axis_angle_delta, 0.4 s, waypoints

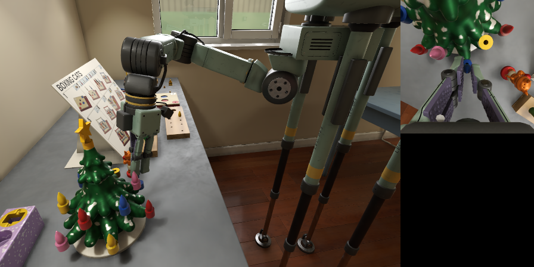R 615 331 110, 13 15 -98, 76 -65 0, 11. Base. Camera 432 728 422, 7 -87 -48, -100 -9 1

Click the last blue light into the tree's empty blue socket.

position: 0.0 0.0 -0.4; rotation: 0.70 -0.71 -0.13 0.1; gripper: 0.0
base: 0.0 0.0 0.0
